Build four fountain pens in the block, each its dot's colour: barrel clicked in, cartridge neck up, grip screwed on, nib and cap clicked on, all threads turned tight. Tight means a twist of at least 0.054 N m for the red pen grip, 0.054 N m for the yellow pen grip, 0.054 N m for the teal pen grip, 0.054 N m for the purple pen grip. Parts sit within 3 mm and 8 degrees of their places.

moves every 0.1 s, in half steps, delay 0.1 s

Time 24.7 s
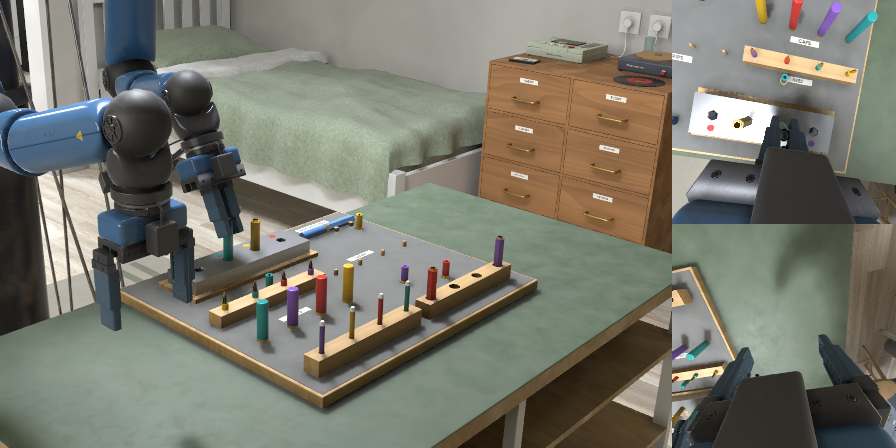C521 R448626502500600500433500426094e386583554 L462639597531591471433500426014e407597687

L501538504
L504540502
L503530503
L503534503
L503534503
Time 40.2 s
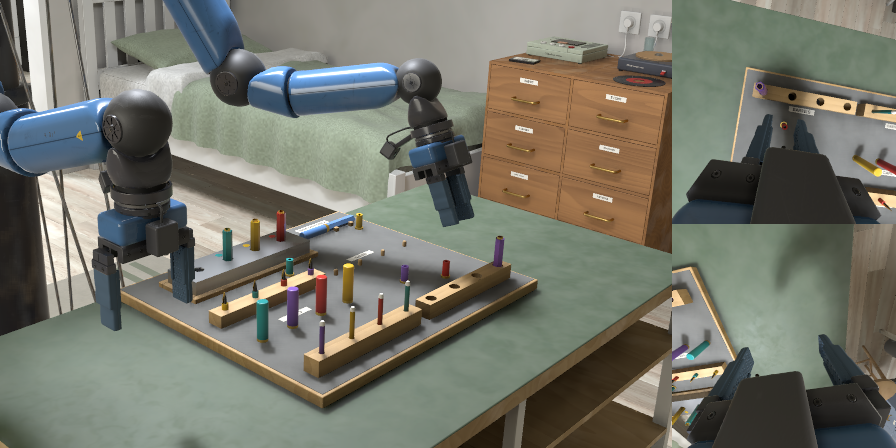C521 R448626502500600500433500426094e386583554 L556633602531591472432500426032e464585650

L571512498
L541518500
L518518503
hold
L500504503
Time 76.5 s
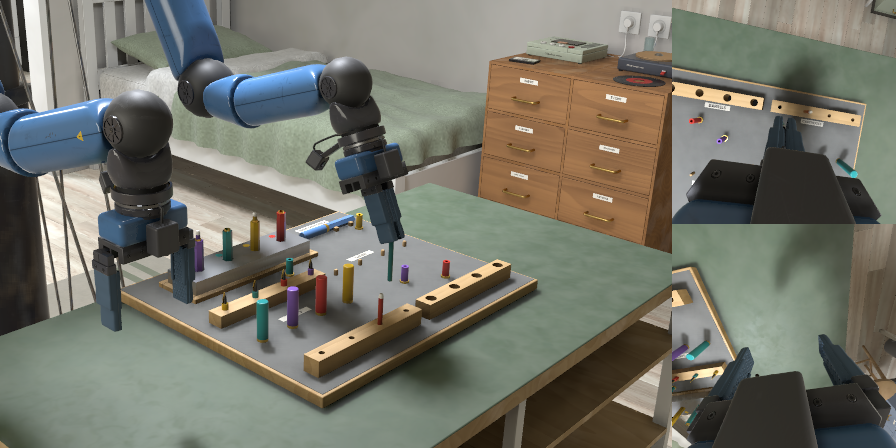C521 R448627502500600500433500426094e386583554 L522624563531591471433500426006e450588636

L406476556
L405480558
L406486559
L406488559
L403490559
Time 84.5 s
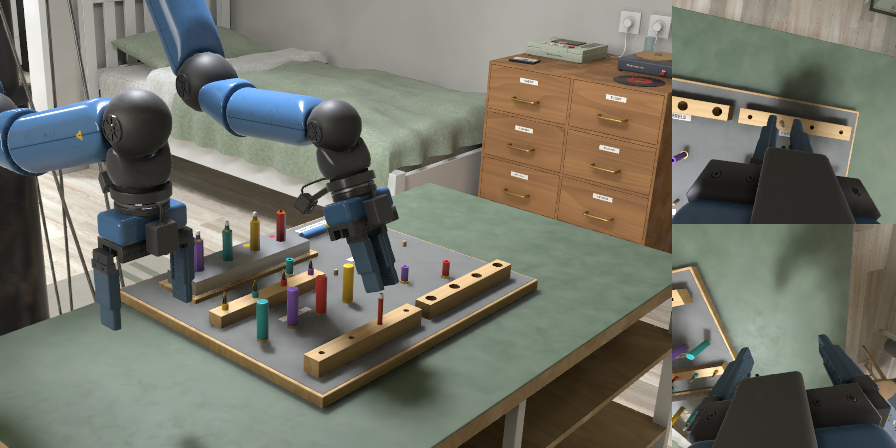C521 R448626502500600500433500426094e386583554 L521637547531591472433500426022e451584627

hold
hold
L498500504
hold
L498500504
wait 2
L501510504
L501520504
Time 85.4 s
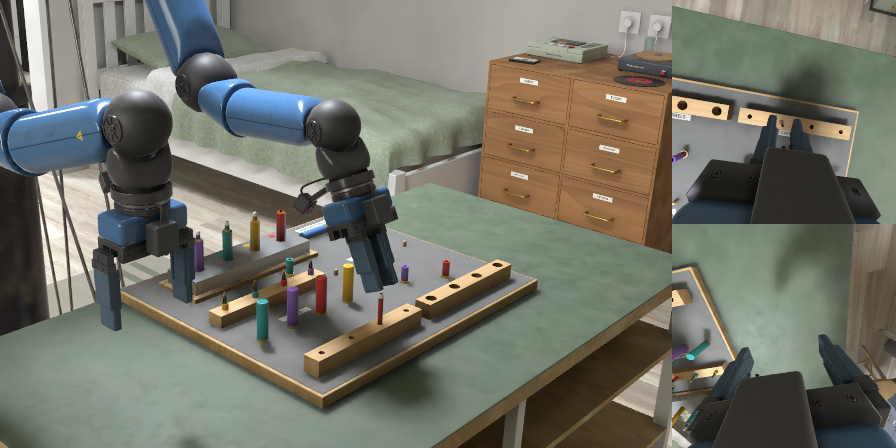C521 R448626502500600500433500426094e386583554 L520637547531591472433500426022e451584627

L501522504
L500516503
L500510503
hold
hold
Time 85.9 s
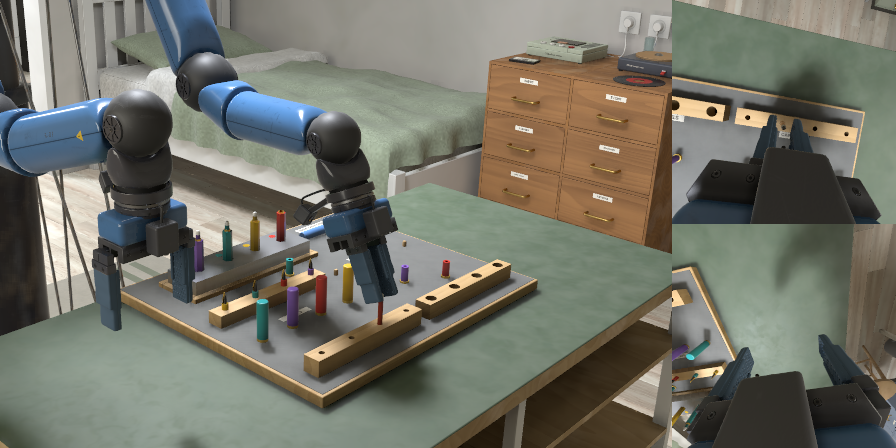C521 R448626502500600500433500426094e386583554 L521641547531591472433500426022e451584627

L498500504500500500478
hold
L500500503
hold
hold
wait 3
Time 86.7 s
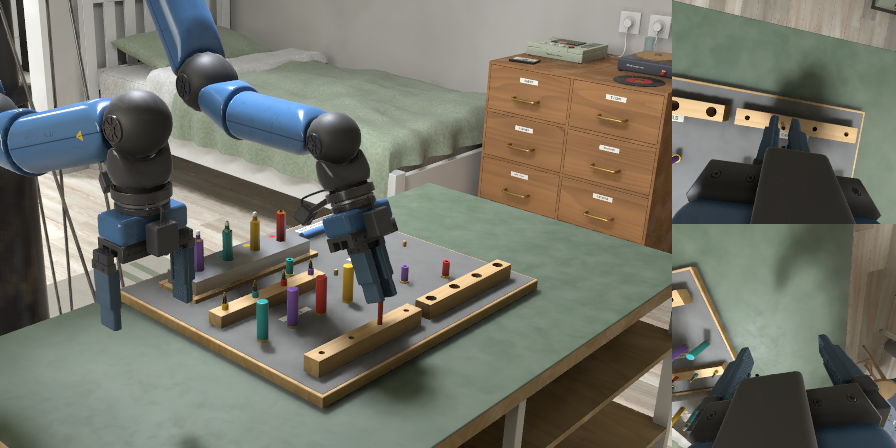C521 R448626502500600500433500426094e386583554 L521641546531591472433500426009e451584627

hold
L501502504
hold
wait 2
L498488504
L498470504
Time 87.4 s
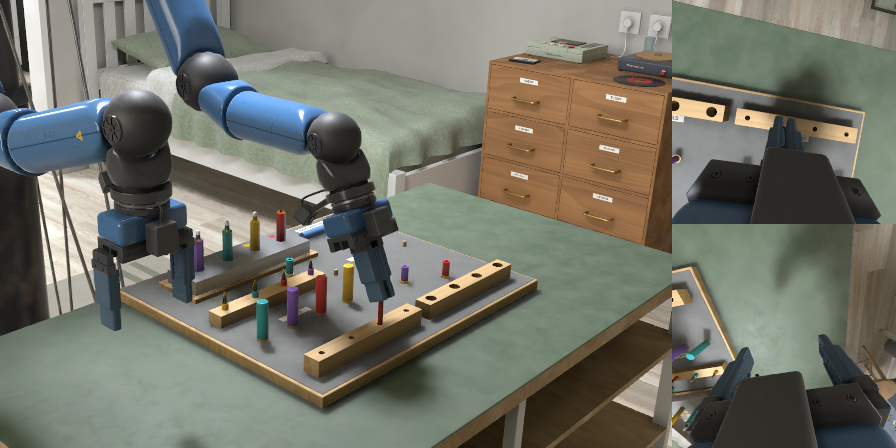C521 R448626502500600500433500426094e386583554 L521641547531591472433500426006e451584627

L500450503
L498438507
L489440527
L477450550
L465462570
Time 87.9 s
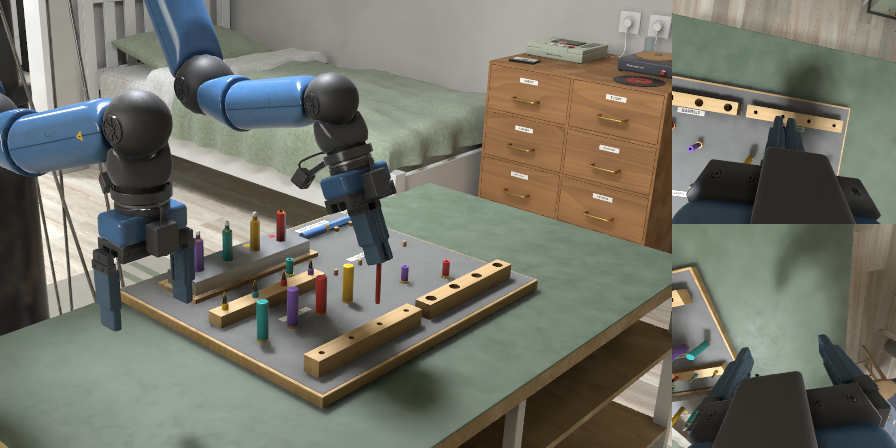C521 R448627502500600500433500426094e386583554 L519627550532591472433500426006e450585629

L456468585
L453472593
L454476595
L454482595
L454486595
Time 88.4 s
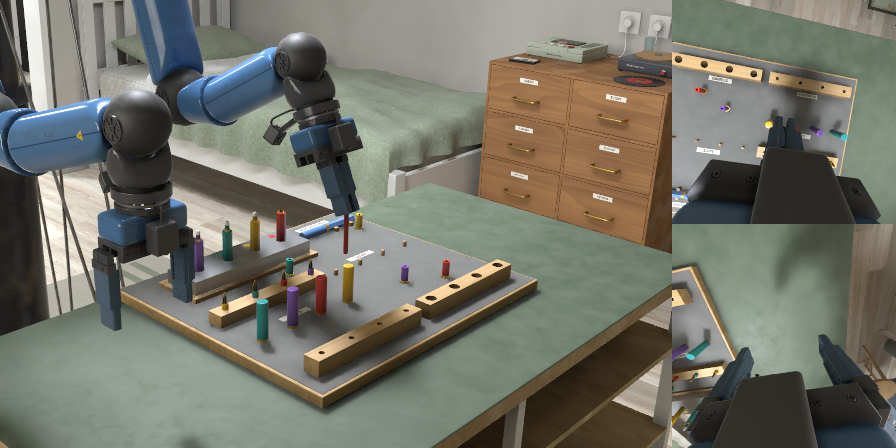C521 R448626502500600500433500426094e386583554 L507618573532590471432500426006e439594644

L453488593
L452488596
L452492596
L452496596
L452500596
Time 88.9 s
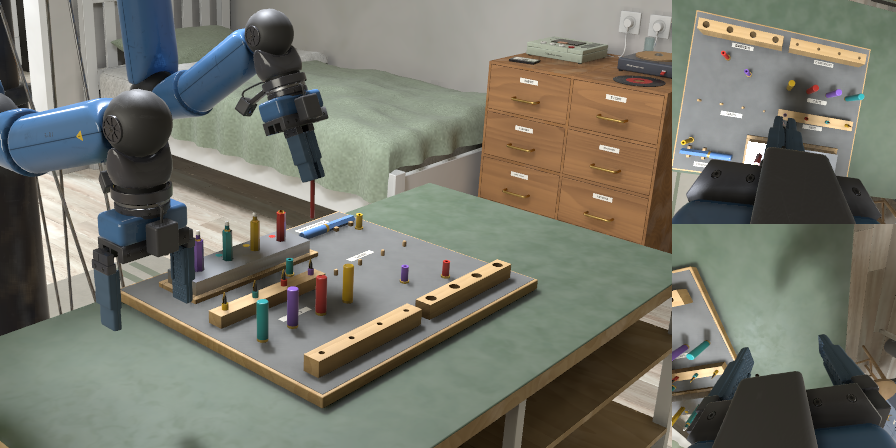C521 R448626502500600500433500426094e386583554 L494614597532590471433500426006e424599661

L452504596
L459514586
L468522571
L478524546
L489524525
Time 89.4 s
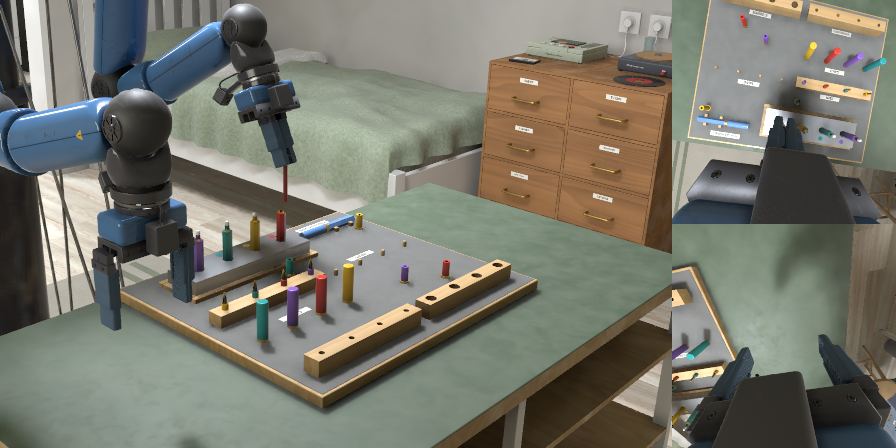C521 R448626503500600500433500426094e386583554 L482616619531591472433500426006e404598675

L499516511
hold
hold
hold
hold
hold
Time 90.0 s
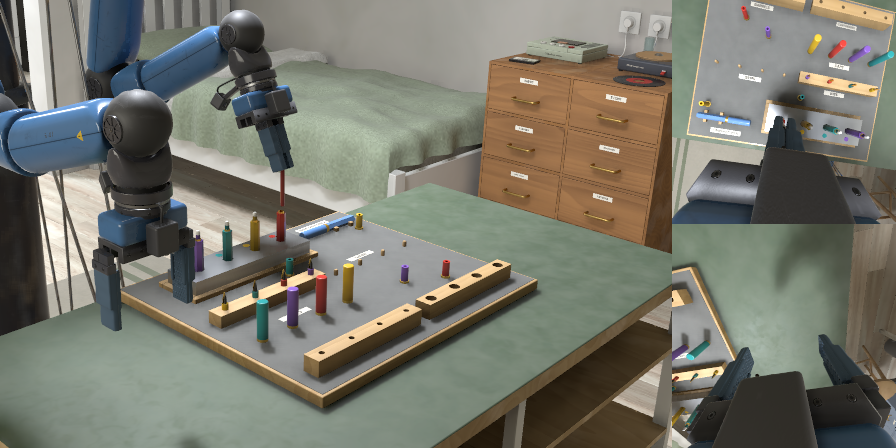C521 R448626502500600500433500426094e386583554 L482618620531591472433500426006e400597676

hold
L501504504498502501500
hold
L499508506500500500500
L497514505
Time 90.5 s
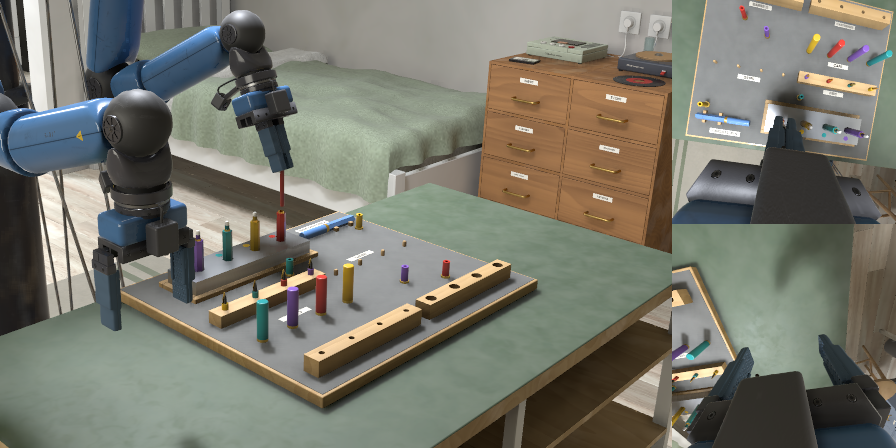C521 R448626502500600500433500426094e386583554 L482619620531591471432500427006e400597676

L497518505
L499518506
L501522504
L501528504
L501538504
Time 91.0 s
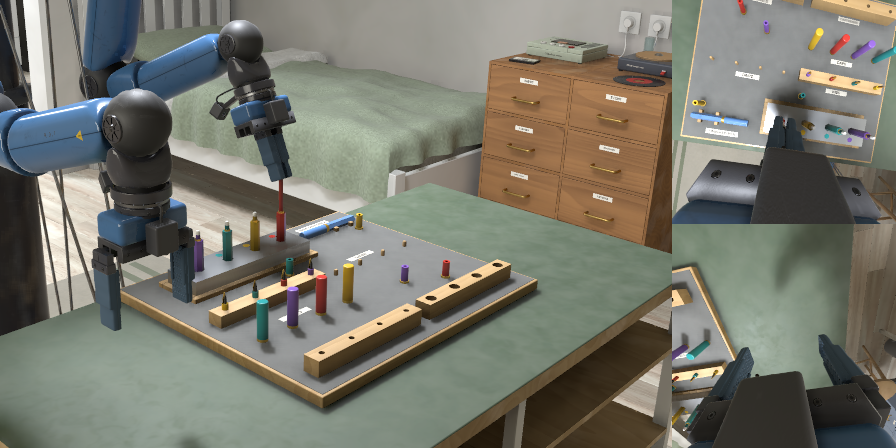C521 R448626502500600500433500426094e386583554 L481623620531590471432500426006e398597677

L501548504
L501552504
L501550504
L501542504
L501532504
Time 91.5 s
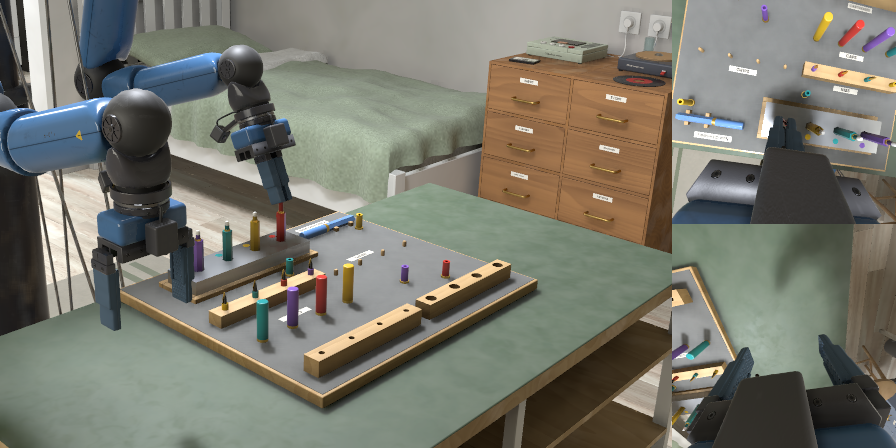C521 R448626502500600500433500426094e386583554 L481634620531590471432500426006e395596679

L501524504
L499516506
L499512506
L499506506
hold
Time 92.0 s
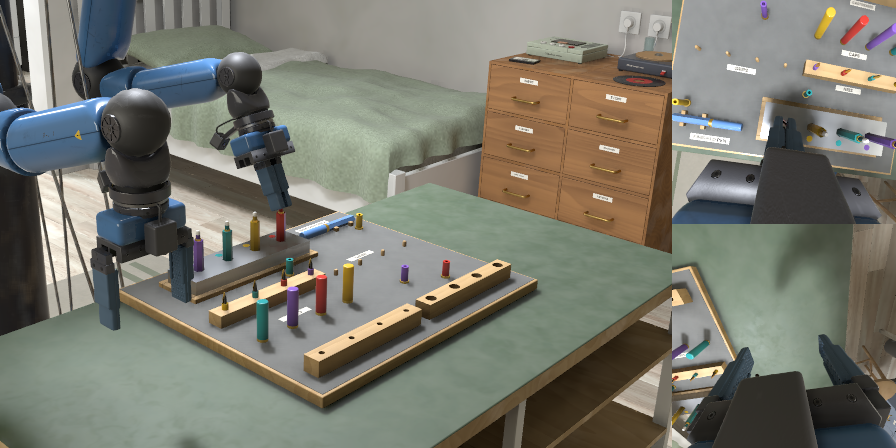C521 R447626502500600500432500426094e386583554 L481635620532590471432500426006e394596679

hold
hold
L499502506500500500500
hold
hold
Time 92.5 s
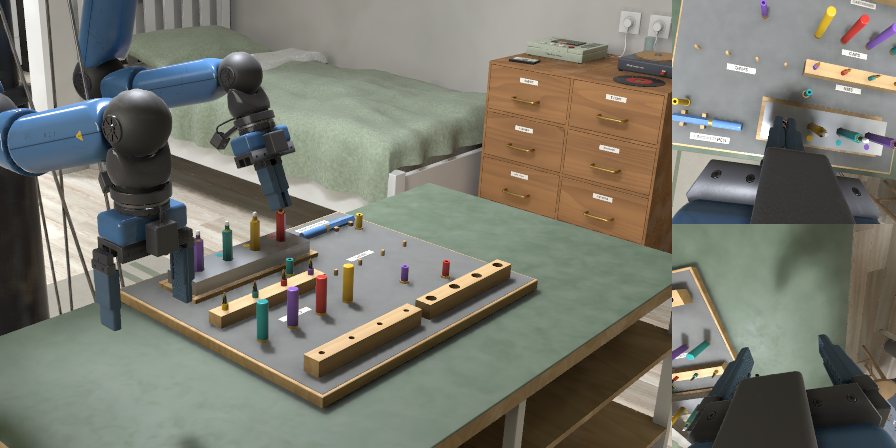C521 R448626502500600500432500426094e386583554 L481635620532590471432500426006e394596679

hold
L501502504500500500516
hold
hold
hold
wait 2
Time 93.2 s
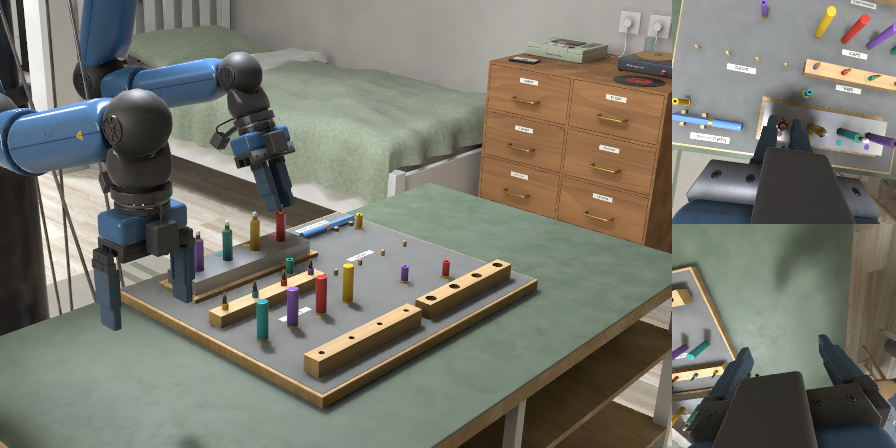C521 R448626502500600500433500426094e386583554 L481635620532590471432500426022e394596679

hold
hold
hold
L501502504
L501502504500500503500
L502504506
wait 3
L515502493
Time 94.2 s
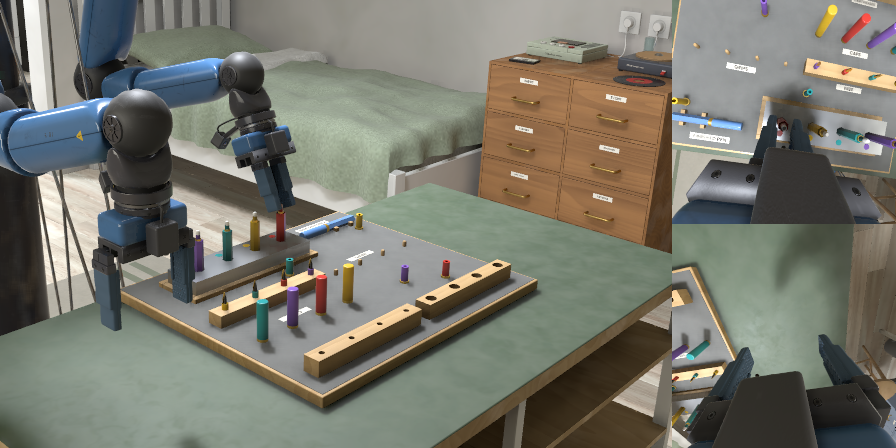C521 R448626502500600500433500426094e386583554 L481636620531591471432500426022e395596679

L532504479
L559508467504496502500
L583508463508492506504
L597508464508490509500
L604508472507488512500
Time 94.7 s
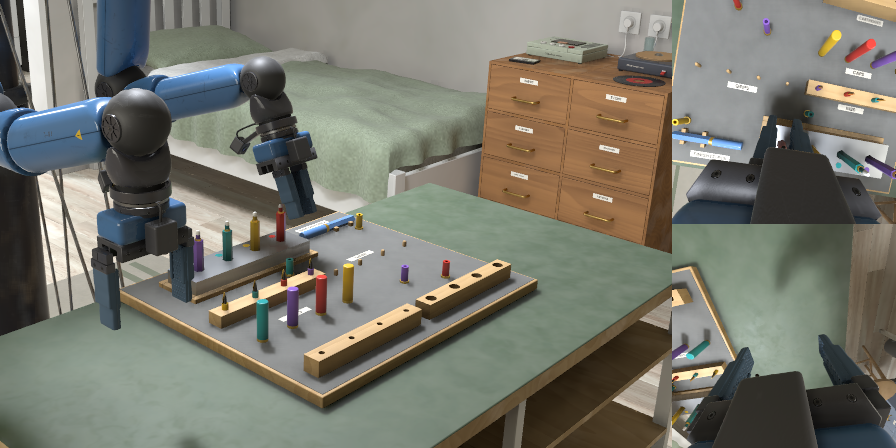C521 R447626503500600500432500426094e386583554 L493636613530592475435500424022e409599671

L606510478507488512500
L607510482508488509500
L605512486508488509500
L605514489509488511500
L605518489507488512500
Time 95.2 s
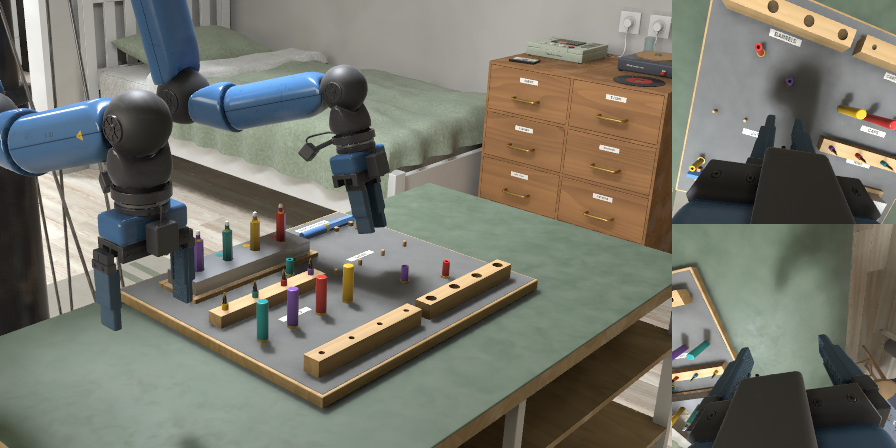C521 R448626502500600500433500426094e386583554 L522639606522596485444500417026e440596655

L605522489506488511500
L592526492505488509500
L579528495505490509500
L551528499504494505500
L527524501
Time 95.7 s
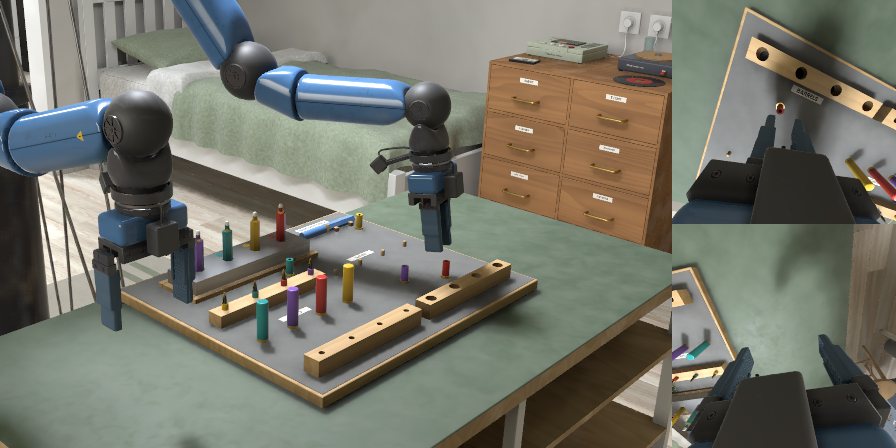C521 R448626502500600500433500426094e386583554 L548645603512599493453500412026e469580643

L508518504
hold
L498504504
L500504503
hold
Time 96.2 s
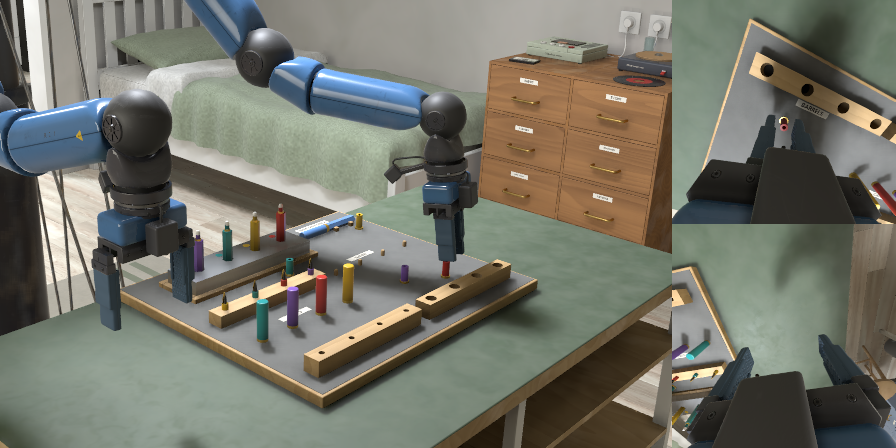C521 R448626502500600500433500426094e386583554 L552648603513599494454500411026e473576641

hold
hold
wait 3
L498502501
hold
hold
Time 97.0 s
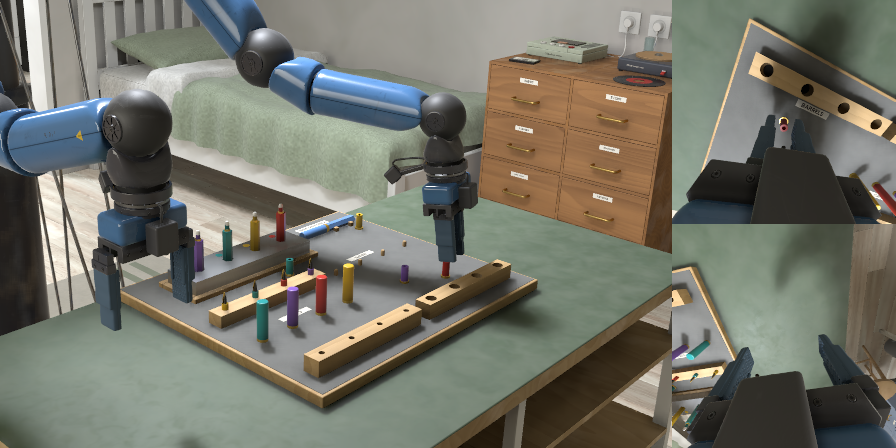C521 R448626502500600500433500426094e386583554 L552648602513599494454500411026e473576641

hold
hold
L500500503
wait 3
L497518503
L495532504
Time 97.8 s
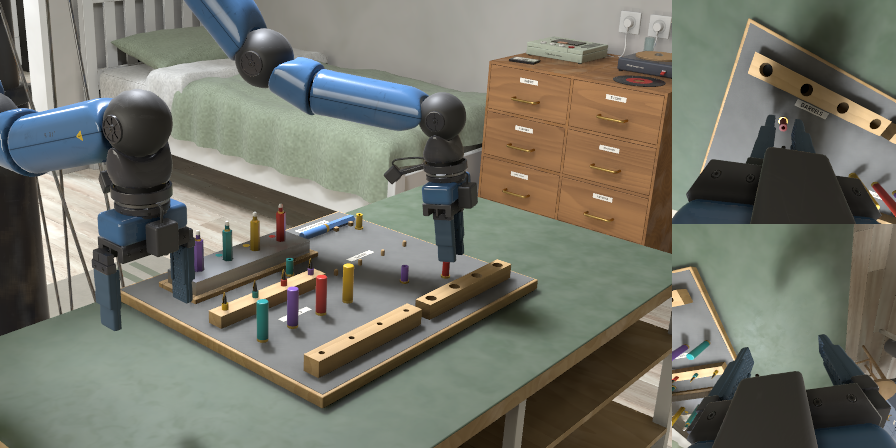C521 R448626502500600500433500426094e386583554 L552648602513599494454500411026e473576641

L497532503
L500524503
L500514503
hold
hold
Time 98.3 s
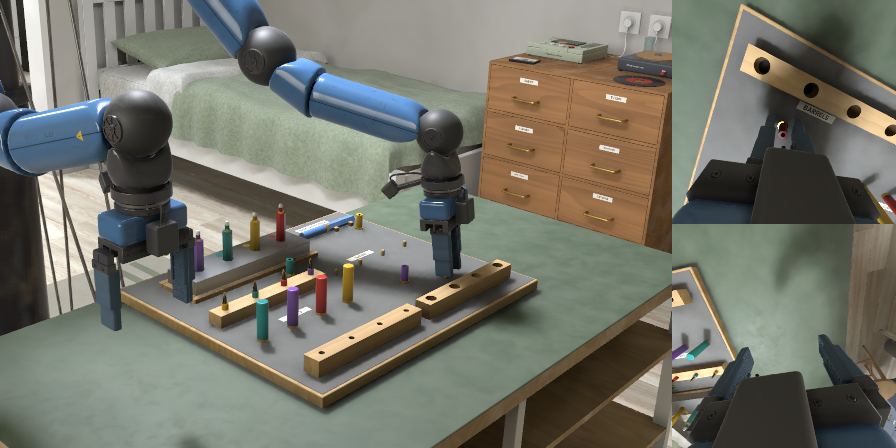C521 R448626502500600500433500426094e386583554 L551655602512599494454500411026e474575641

L500502503500500500482
L500502503
hold
hold
hold
hold
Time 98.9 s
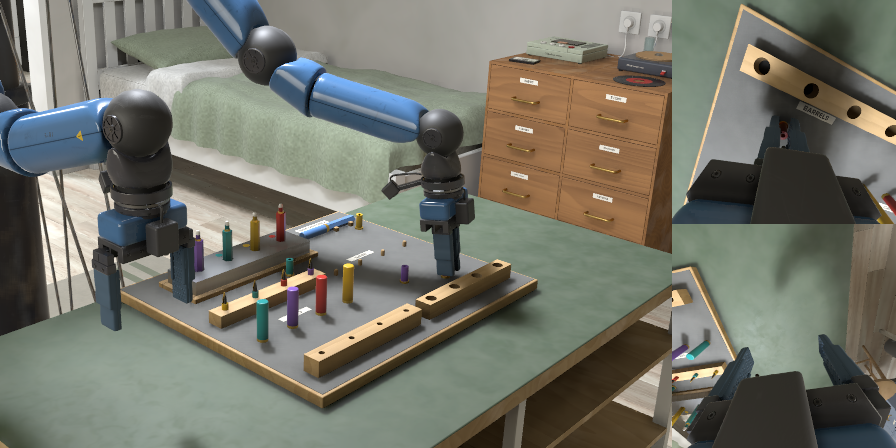C521 R448626502500600500433500426094e386583554 L551655602512599494454500411012e474575641

hold
hold
L500486503
L495470504498500501500
L474458509498502501500
L449452516500506500500
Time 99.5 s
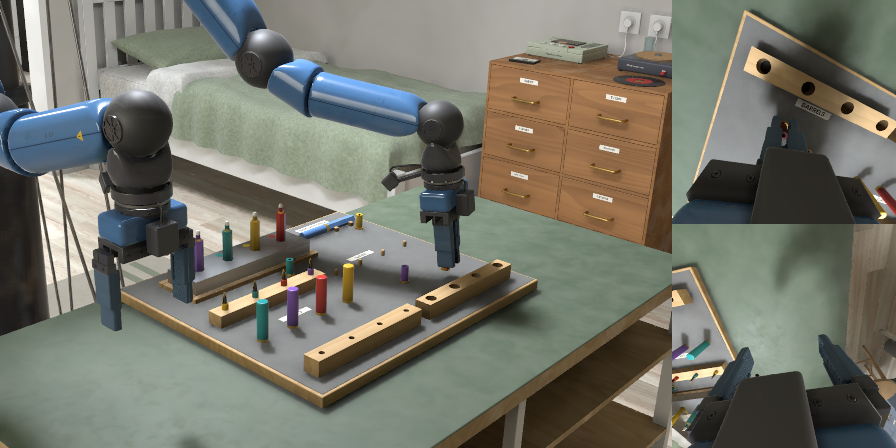C521 R448626502500600500433500426094e386583554 L550650603512599493453500412011e473577641

L427450521500508500500
L414450524500510500500
L406456528500510500500
L405462529500510503500
L404466528500512503500
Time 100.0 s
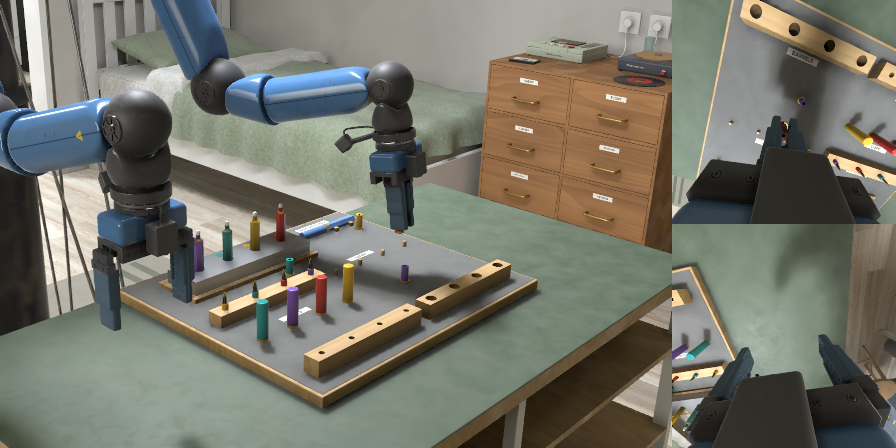C521 R448626502500600500433500426094e386583554 L529637608513599492446500416011e453591649

L404468528501512502500
L401470527501512502500
L399472529500510503500
L398478530498510501500
L399484529498512501500
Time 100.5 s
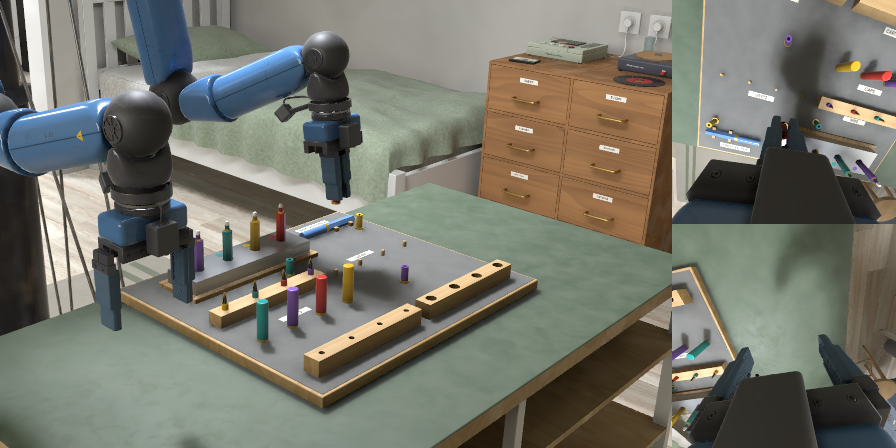C521 R448626502500600500433500426094e386583554 L502627615512599491438500421011e433598658

L408494527501510502500
L421506524501508502500
L447516518
L475522510
L492518506
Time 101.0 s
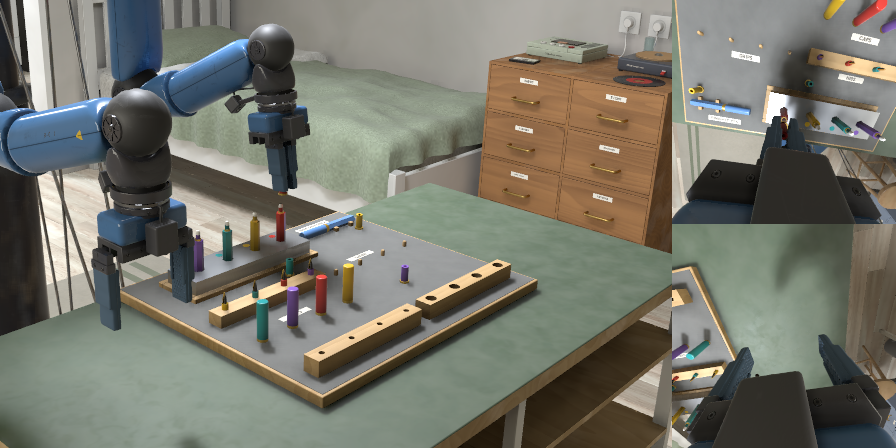C521 R447626502500600500433500426094e386583554 L482627620511599491433500426011e414600668

hold
hold
hold
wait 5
L503504503
hold
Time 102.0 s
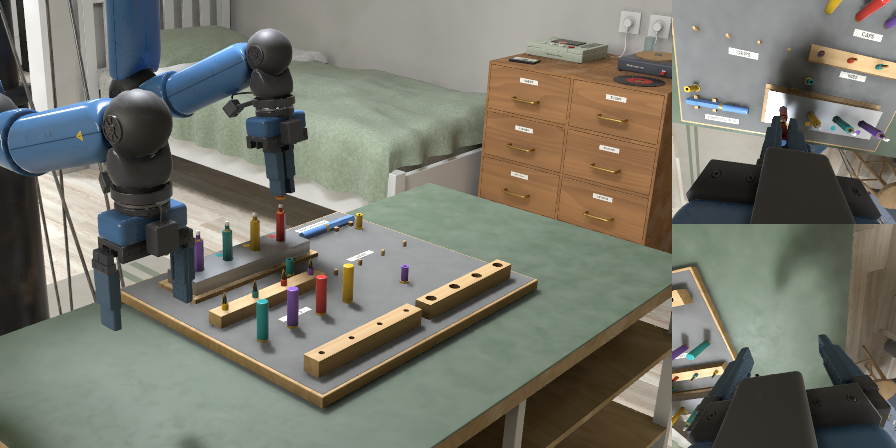C521 R448626502500600500433500426094e386583554 L481629620510599491433500426011e413599669

hold
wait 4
L500506503
L500512503
L500516503
L500518503
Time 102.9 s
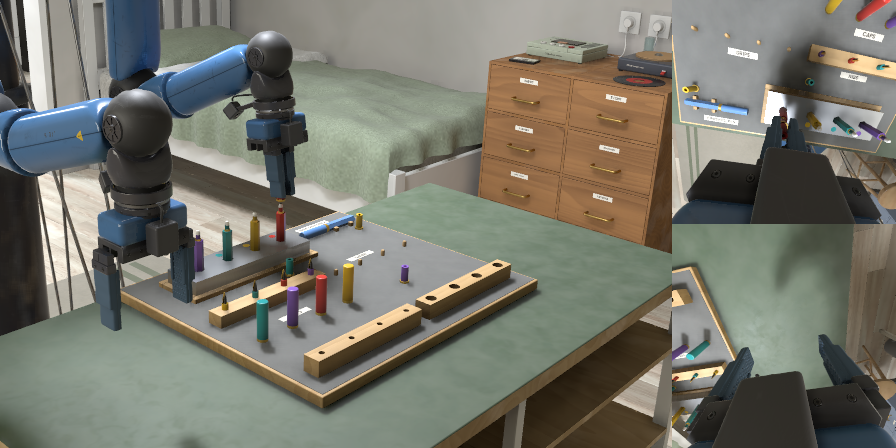C521 R448626502500600500433500426094e386583554 L481630620510599491433500426011e413599669

L503518503
L503516503
L503514503
L501512504
L501508504
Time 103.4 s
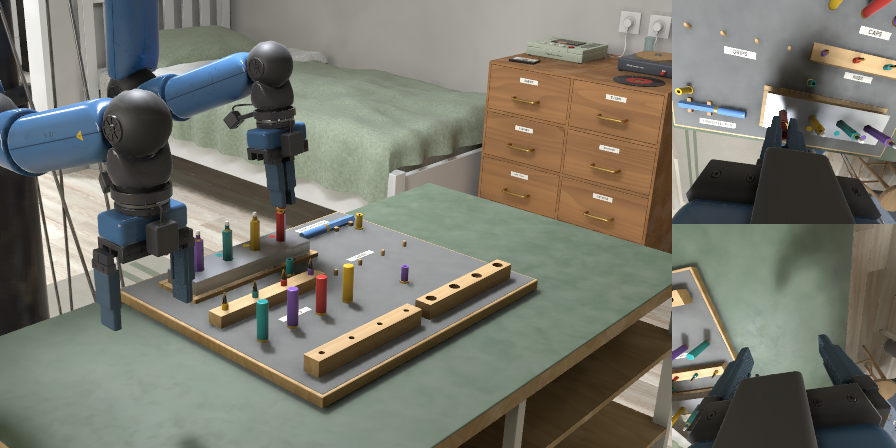C521 R448626502500600500433500426094e386583554 L482634620510599491433500426011e412599670

hold
hold
L501504504500502500510
L501504504500502500508
hold
hold
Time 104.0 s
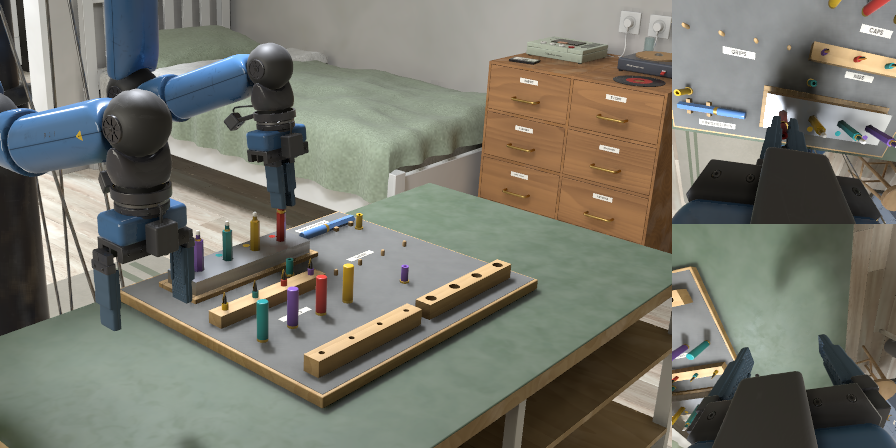C521 R448626502500600500433500426094e386583554 L482634620510599491432500427012e412599670

hold
hold
L498502504503494503500
L497502505508484509500
L498504507509480514500
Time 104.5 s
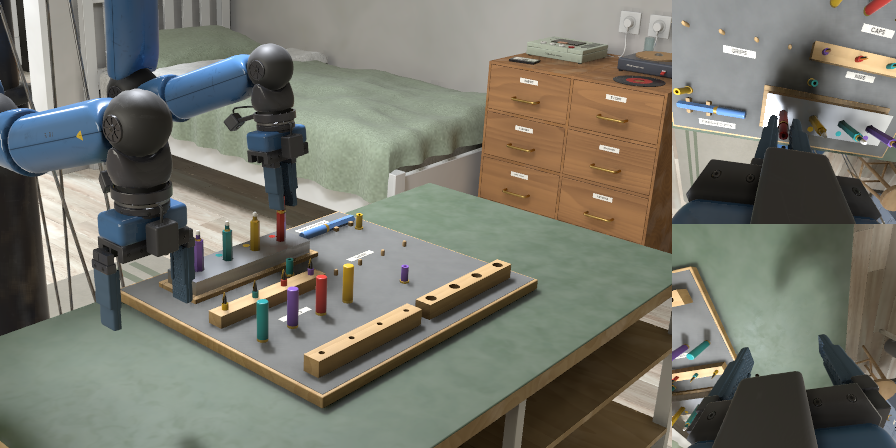C521 R448626502500600500433500426094e386583554 L482635620510599492434500425019e412599670

L496504508510478515500
L496504508507462512500
L499502506504434507500
L500502503501414502500
L500500503500408500500
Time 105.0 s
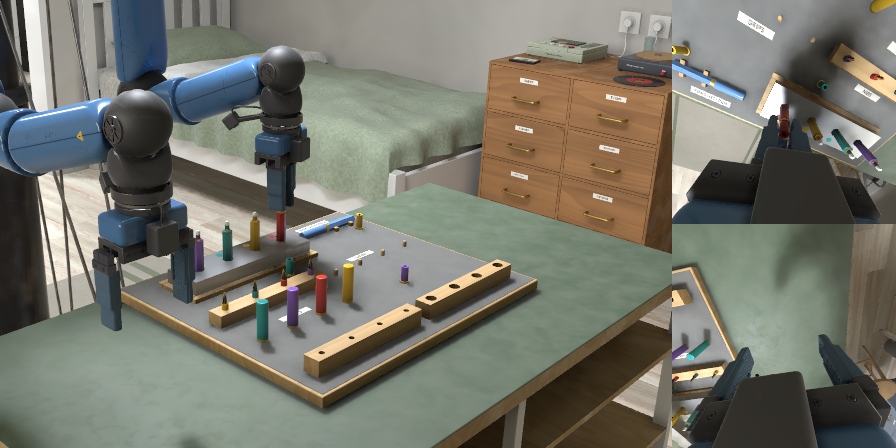C521 R448626502500600500433500426094e386583554 L481635621500600500464500407019e417600666

L500502503500406500500
L501502504500406500500
L501502504500408500500
L501502504497408500500
L500502503497406500500
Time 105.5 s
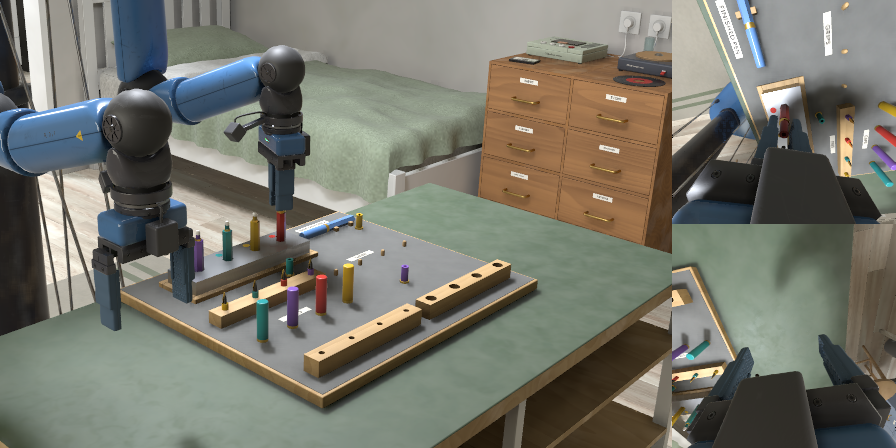C521 R448626502500600500433500426094e386583554 L481635621500600500549500413019e418600666

L500502503500406500500
L501502504500408500500
L501502504500408500500
L500502503500430500489
hold
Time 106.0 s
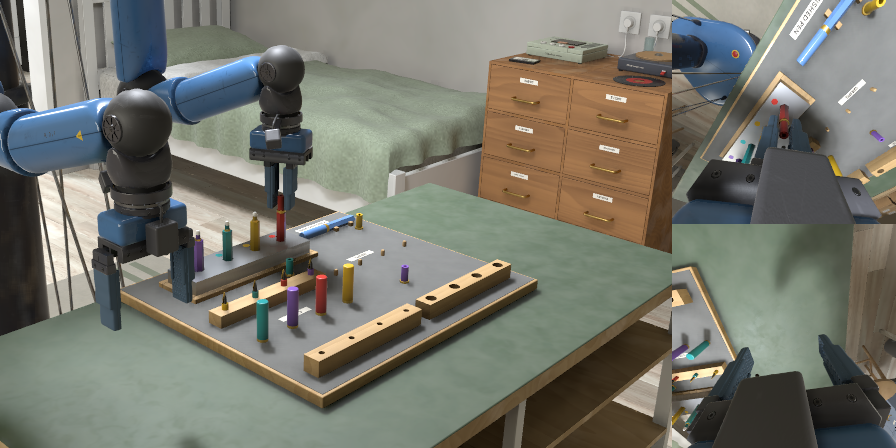C521 R448626502500600500433500426094e386583554 L481635621500600500598500482019e417600667

L503502503500522500500
L501502504500568500500
L501502504500594500500
L500502503500602500500
L500502503500602500500
